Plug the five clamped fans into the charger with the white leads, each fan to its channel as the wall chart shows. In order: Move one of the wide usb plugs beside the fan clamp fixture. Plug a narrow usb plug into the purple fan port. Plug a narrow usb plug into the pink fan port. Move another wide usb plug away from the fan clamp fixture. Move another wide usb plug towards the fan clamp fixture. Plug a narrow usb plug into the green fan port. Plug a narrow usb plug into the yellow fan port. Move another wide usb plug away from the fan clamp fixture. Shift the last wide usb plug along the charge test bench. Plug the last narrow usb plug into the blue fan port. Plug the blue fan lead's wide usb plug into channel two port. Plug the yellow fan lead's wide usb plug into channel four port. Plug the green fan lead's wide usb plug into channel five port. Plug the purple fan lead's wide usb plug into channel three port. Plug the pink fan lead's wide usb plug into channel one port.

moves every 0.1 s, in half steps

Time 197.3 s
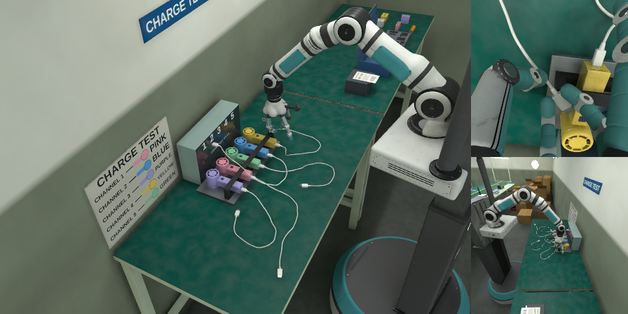C541 R523785622507600501402507479024t500482644i593469643m514515646r486516646l407470643e582654577

R501504498
R499510497
R499510497
R501506498
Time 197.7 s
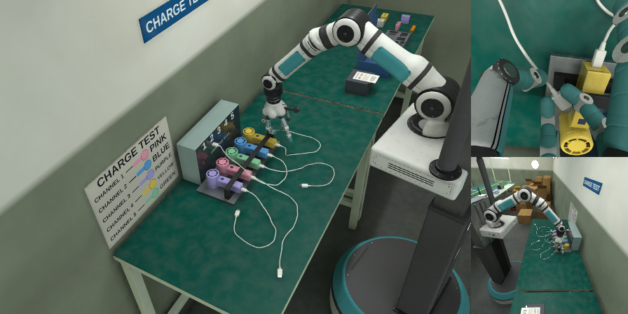C541 R522786621506600501402507479023t500482644i593469643m514515645r486516645l407470643e581655577

R503506499
R502506501
R502504501
R502502501
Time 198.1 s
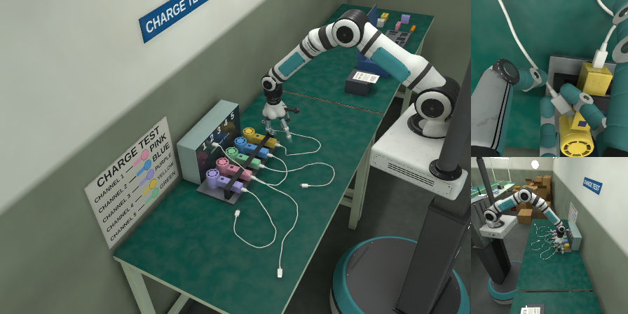C541 R522787621506600501402507479023t500482644i593469643m514514645r486515645l407470643e581656577

R503502499
hold
R503498499
R502494501
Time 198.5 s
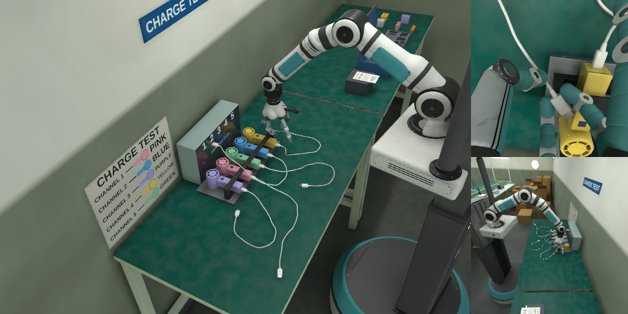C541 R522787621506600501402507479023t500482644i593469643m514514645r486515645l407470643e581656577

R502488501
R502482501
R503478499
R503480499
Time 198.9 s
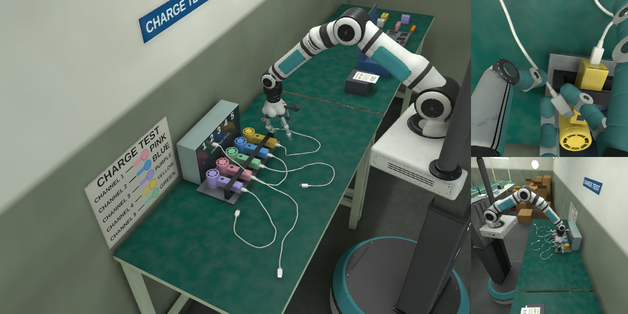C541 R522784621506600501402507479023t500482644i593469643m514514645r486516645l407470643e581654577

R503486499
hold
hold
hold
R495484494505512506500t500507497i503499498m492495496r507495496l497499499
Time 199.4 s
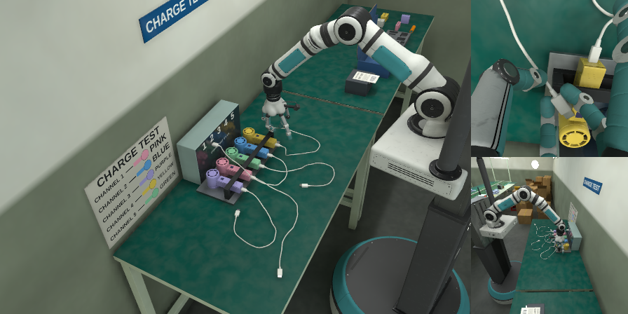C541 R522783621507600501402507479023t500482644i593469643m514514645r486516645l407470643e582653576

R484470484509526511500t500517490m487487490r512487490
R462462467512540521500t500522484i500500499m483482485r516482485l499500500
R444466453512552529500t500516489i497501502m484485488r516485488l503501502
R428472442508560534500t500505497i494502503m487493492r514492492l505502503
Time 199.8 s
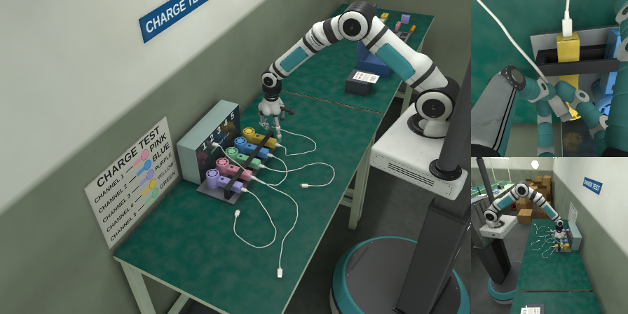C541 R514777615494599509400493507000t500500633i594469642m509503639r489505640l405469642e583646570

R423480438503560537500t500496505m493500499r508499499
R426482441499556535500t500493506m495504501r505503501
R432484449495548534500t500493506m495504501r504503501
R440494464497530524500t500483510i518494489m502513506r497510506l483494488
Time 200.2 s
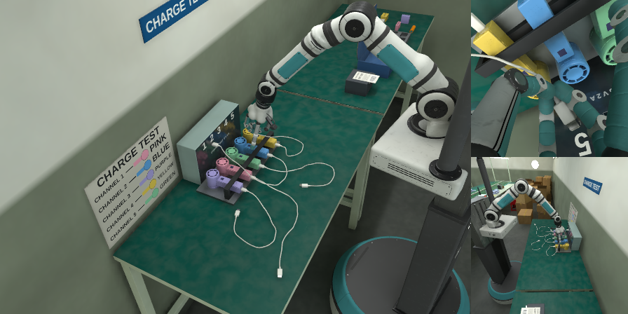C541 R497773603474595516416470545001t500496638i590471645m510505641r492506641l409471645e581643562

R461502484m504510505r497510505
R485502495499502502500i516495489m503510505r497509505l485495489
Ri510497492m501505502r499504502l489497491
Rm500502501l494498496
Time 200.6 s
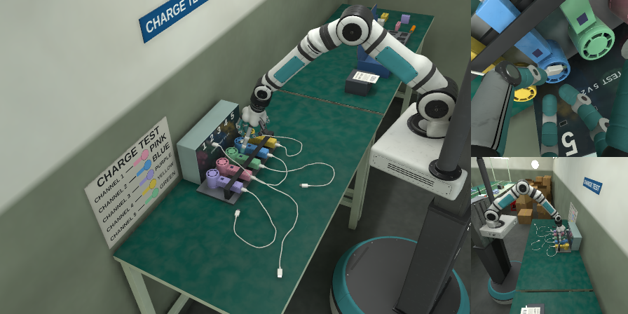C541 R491774601472594517420467550023t500482646i609464633m512516647r489516647l392465633e579645561

Rt500499501l496499497
Rr500499500
Ri501500499
hold
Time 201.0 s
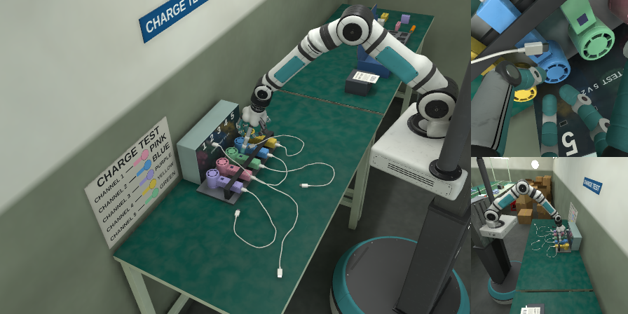C541 R491774601471594517420467550023t500481647i612463630m512516647r488516647l388464630e579645561

hold
hold
R509498497499496491500
R516498495497490484500t500496500m502502500r498503500
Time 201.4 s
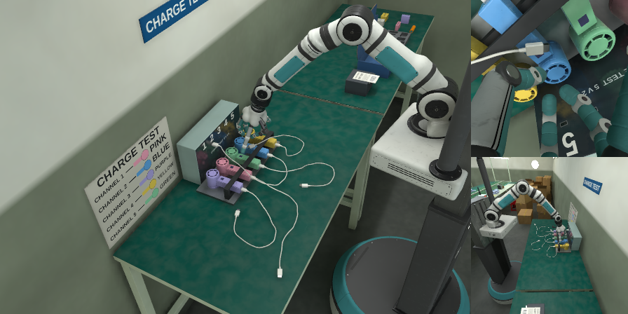C541 R492774600474595517419469549023t500481647i613463629m512516647r489516647l388464630e579645561

R523498493495486477500t500493500m504505500r496506500
R528498492492484472500t500490500m506508500r494509500
R528498490490482472500t500489500m506509500r493510500
R528498492488482473500t500489500m507510500r493510500
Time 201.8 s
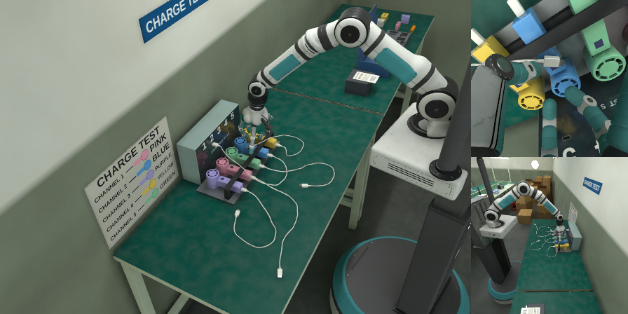C541 R497774598490599509409487540042t500471647i613463629m517523647r483523647l388464630e578648561

R530500493487482475500t500491500m505508500r494508500
R528502492485482474500
R523510493488486479500
R516518495492490487500
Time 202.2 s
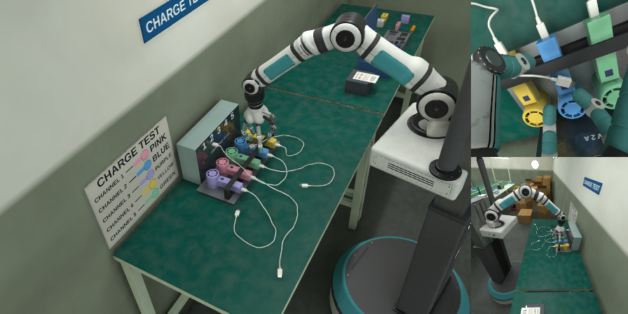C541 R503775596507600499405507529060t500462647i613463629m522530647r478531647l388464630e575653564

R509522497495496494500
R504522499
R504514501500500500500
hold
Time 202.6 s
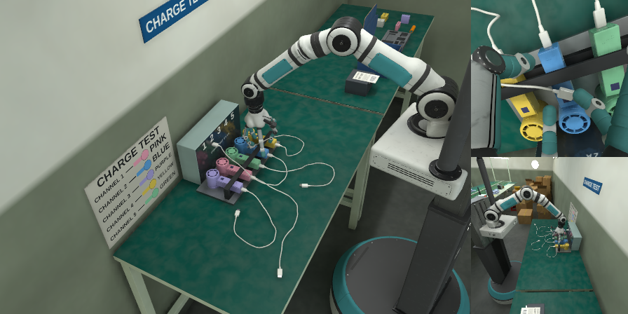C541 R504780596510599497404510527060t500462647i613463629m522531647r477531647l388464630e573656565

R502498501500500500500
hold
hold
R503506503
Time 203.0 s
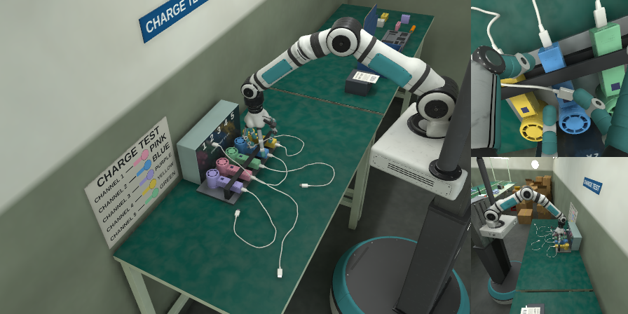C541 R504780596510599497404510527060t500462647i613463629m522531647r477531647l388464630e573656565

R503516505
R502522507
R502522507
R501518504
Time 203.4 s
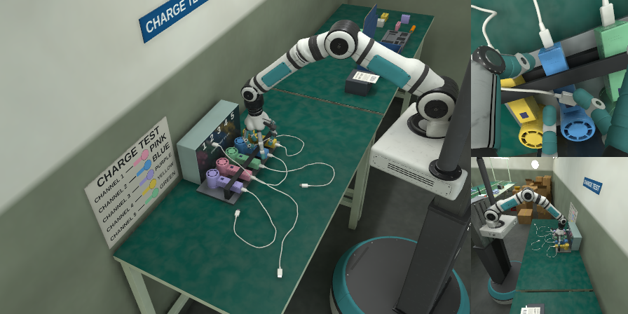C541 R504784597510599497404511527060t500462647i613463629m522531647r477531647l388464630e572659566

R501514503
R502510501
R504506501
R505504504499498497500
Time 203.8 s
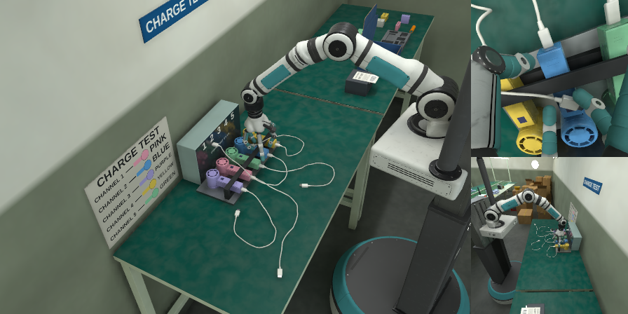C541 R504787598510599497404510527060t500462647i613463629m522530647r477531647l388464630e571661566

R506502508499496496500t500502500m499499500r501498500
R502502513498492493500t500505498i499500501m498497499r502497499
R501502515499488491500t500510497i496501504m494494498r505493498l504501503
R501500517499486489500t500518493i494502505m490488495r509487494l506502505
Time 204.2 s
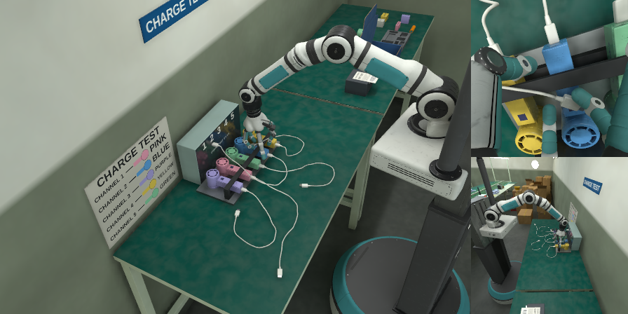C541 R504787600514599497403514521052t500467645i612463630m521527645r479528646l389464630e570664567

R501498517499486489500t500522489i494502505m487484492r512483491l506502505
R501496517499486491500t500494503i503499497m502503502r498503502l496499497
R501496515498486493500
hold
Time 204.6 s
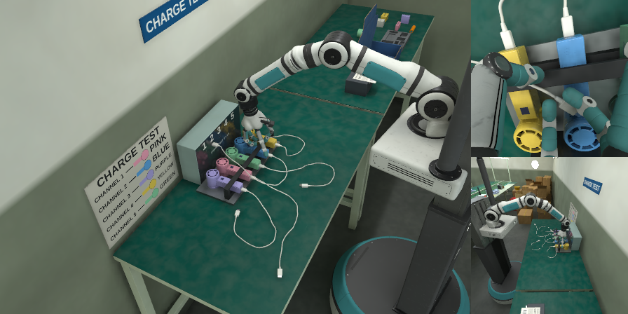C541 R503787603521598497403521511040t500472645i611464631m516522644r483523645l388464630e568669569

Rm504505502
Rm503504502
Rm503504502
R502500501m503505502
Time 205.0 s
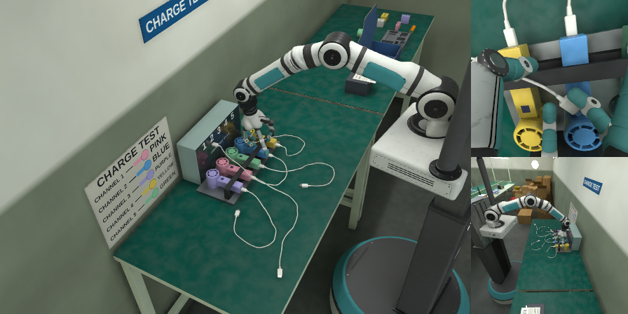C541 R503786604521598497403522510049t500466647i613463629m518525645r480527647l387464629e568670569

R499500502501496498500
R496502505501492498500t500502500m501503502r501499500
R494502506501488498500t500504498i499500501m499500500r502498499l501500501
R494502506501486496500t500508497i496502504m496498499r504494498l503501503
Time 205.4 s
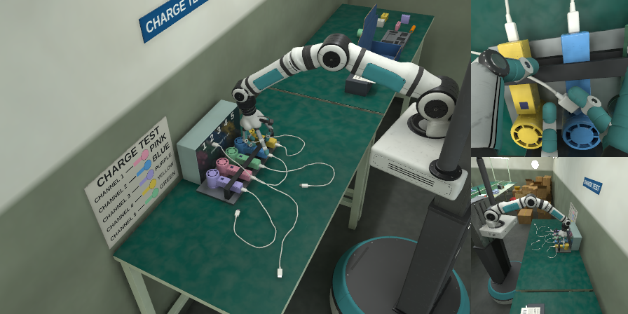C541 R502786604523597499403523505047t500468646i613463629m519523645r481526646l387464629e567672569

R498502508501486496500t500500501i501500500m500503501r500499500l500499500
R499502508501488498500t500498502i501500499m500505503r499501501l499500499
R502500507500492500500m502507503
R503500503500496500500t500498500m501508503l499500499
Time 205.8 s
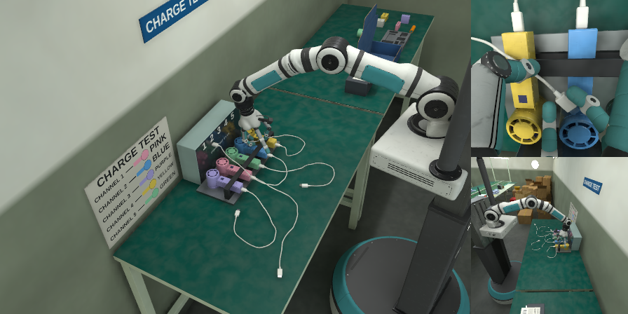C541 R501787606524597501403524496045t500469647i611464631m519521645r481525646l388464630e567674569

R504502501i503499497m501509503l498499498
Rm501509503l498499498
Rt500503500i502499498m499505503r501499500l499499498
Rt500506500m497500502r503496500
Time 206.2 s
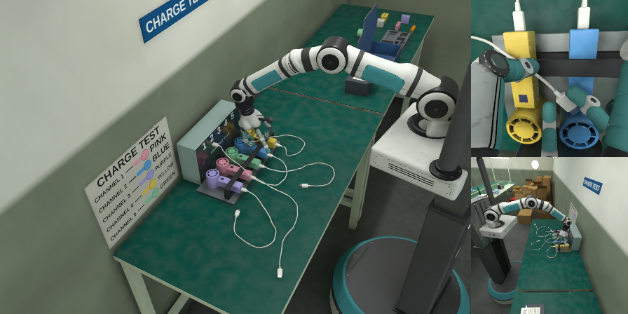C541 R501787606524597501403524495046t500468647i612464630m519522645r481526647l387463629e567674569

R502502501t500509500m495497501r505493500
Rt500505500m496499501r503496500
Rt500505500m496498501r503496500l499500500
Rt500502499m499501500r502498499
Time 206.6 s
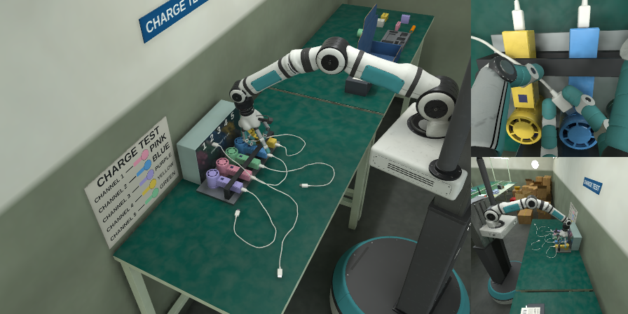C541 R501787606524597501403524496032t500476647i612464630m514518646r484521647l387463629e567674569

Rt500505498i499500501m498499499r504496498l502501503
Rt500506497i496501504m497498498r505495497l506502505
Rt500505498i494502505l506502506
Ri493502506m497498499l506502505
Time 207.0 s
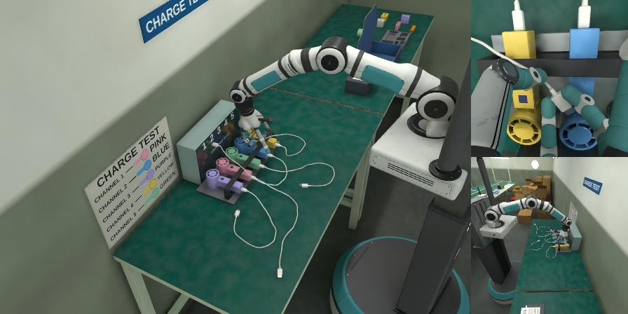C541 R501787606524597501403524496026t500482644i608465633m514517645r485518646l391465633e567674569

Rt500501500i494502505l506502505
Ri495502504l506502505
Ri498501502l506502505
R502498501l504501503
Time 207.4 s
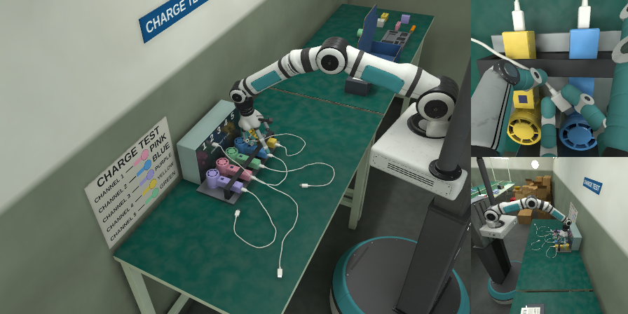C541 R501787606524597501403524496025t500482645i602467638m514516645r486517646l397467638e567674569

R500498500l501500500
R500496500l499500499
R500496500l499500500
R500498500i501500499l503501502
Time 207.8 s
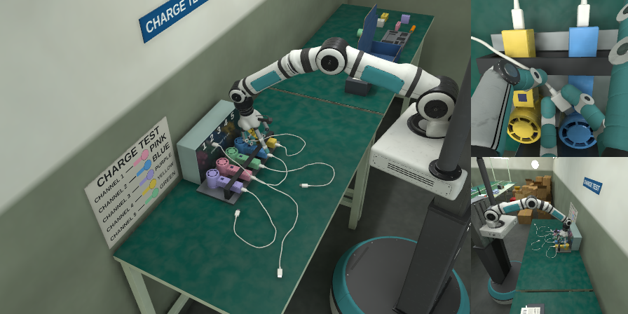C541 R501787606524597501403524496025t500482645i601467639m514516645r486517646l398467639e566675569

R498498499l503501502
Ri501500499l499500499
hold
Rl494498496
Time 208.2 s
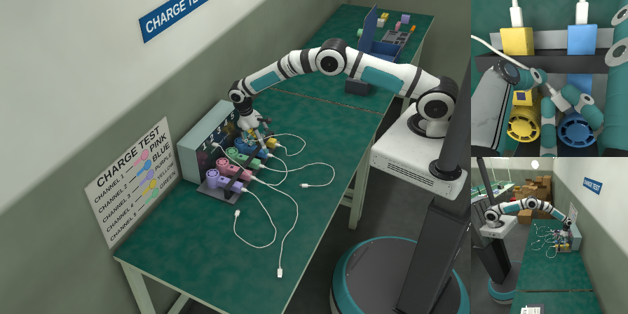C541 R500787606524597501403524496025t500482645i598468641m514516645r486517646l403469642e566675569

hold
hold
R504492499
R506488500
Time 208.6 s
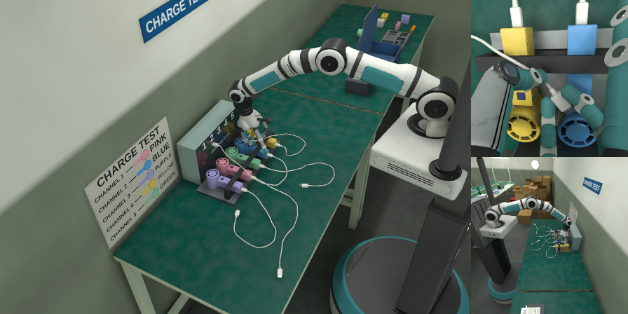C541 R500787606524597501403524496025t500482645i598468641m514516645r486517646l399467639e566675569

R508482501499502502500
R511478499501504504500
R511470499500510513500
R513466498500514519500
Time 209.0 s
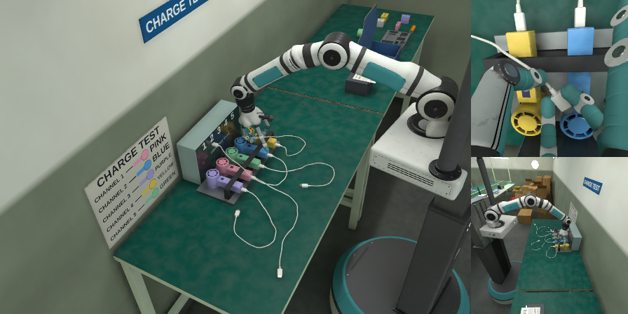C541 R501782606520598501402520499025t500483644i598468641m514516645r486517646l398467639e569668568

R515464499500516521500
R514466496500516519500
R508478496500510513500
hold
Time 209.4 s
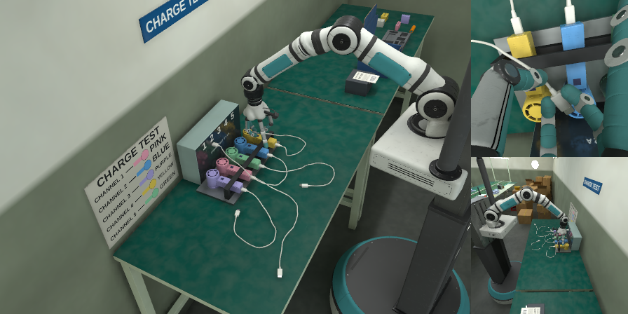C541 R503776605507600500401507510024t500483644i598468641m514516645r486517646l398467639e575656568

hold
hold
hold
R501494498503508505500t500503499i505498496m495497499r505496498l499500499
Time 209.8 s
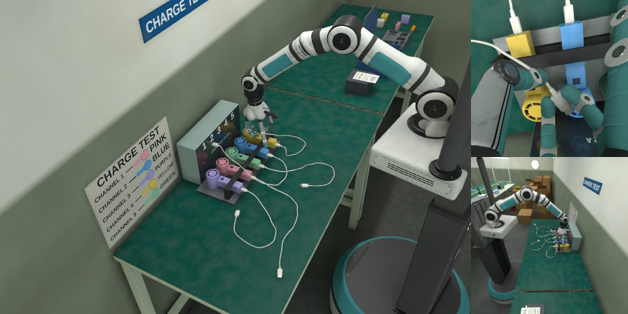C541 R503776605507600499401507510024t500483644i598468641m514516645r486517646l398467639e575656568

R495490494507516513500t500512493i506498496m490491494r510489493l498499498
R489486488514528523500t500521486i505498496m485484488r515482487l499499499
R484484484516538530500t500519487i503499498m484484487r516483487l499500499
R477482480513544538500t500509494i501500499m486490491r515489490l499500499
